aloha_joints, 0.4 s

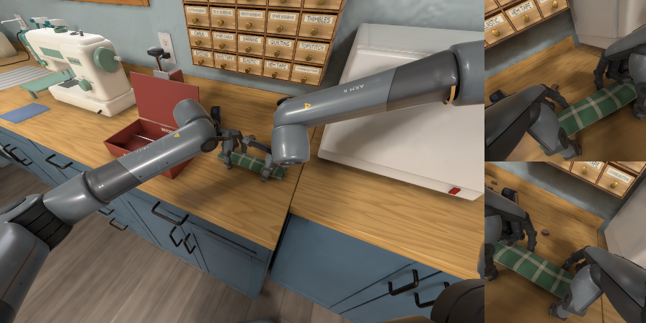R joints 115 69 -119 119 -115 58 -60, 523 -152 895, 11 21 -97, 83 -56 -3, 45, tips 17 4 124, 27 87 125, 6 44 75, -13 40 67. L joints 58 36 -54 101 58 -64 39, 590 -54 895, -15 -18 -97, -82 57 2, 46, tips 17 -3 124, 27 -88 125, 6 -44 75, -13 -40 67. Torso joints 576. Base. Head -8 45. Camera 129 -11 1334, 70 -10 -71, -14 -99 0
[1.008, 0.635, -0.949, 1.762, 1.020, -1.118, 0.684, 0.48, 0.017, -0.003, 0.124, 0.027, -0.088, 0.125, 0.006, -0.044, 0.075, -0.013, -0.040, 0.067, 2.010, 1.207, -2.070, 2.076, -2.007, 1.014, -1.046, 0.46, 0.017, 0.004, 0.124, 0.027, 0.087, 0.125, 0.006, 0.044, 0.075, -0.013, 0.040, 0.067, 0.576, 0.000, 0.000, 0.000, -0.140, 0.784]

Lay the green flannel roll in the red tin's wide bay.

[1.011, 0.635, -0.948, 1.761, 1.024, -1.123, 0.685, 0.26, 0.017, -0.017, 0.124, 0.026, -0.073, 0.125, 0.006, -0.044, 0.075, -0.013, -0.040, 0.067, 2.010, 1.209, -2.068, 2.072, -1.993, 1.014, -1.058, 0.27, 0.017, 0.017, 0.124, 0.026, 0.074, 0.125, 0.006, 0.044, 0.074, -0.013, 0.040, 0.066, 0.576, 0.000, 0.000, 0.000, -0.140, 0.784]
